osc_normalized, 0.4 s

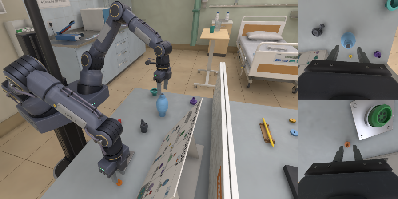R 625 -163 45, 0 0 -100, -6 100 0, 31. L 522 296 176, 0 0 -100, -6 100 0, 58. Base. Camera 967 -387 625, -53 66 -53, 80 60 -3

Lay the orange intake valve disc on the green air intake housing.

[-0.004, -0.001, 0.001, 0.000, 0.000, 0.000, 0.44, 0.003, 0.000, -0.038, 0.000, 0.000, 0.000, -0.05, 0.000, 0.000, 0.000]
